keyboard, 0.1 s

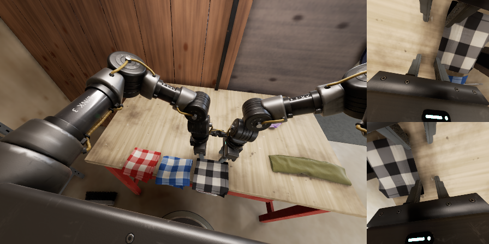R 178 601 290, -17 99 0, 18 3 98, 34. L 89 601 307, 15 99 -6, -19 -3 -98, 33. Base. Camera 1448, 0 77 64, 100 0 0

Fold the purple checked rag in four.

R> d2 r3 w4 L> r3 w4
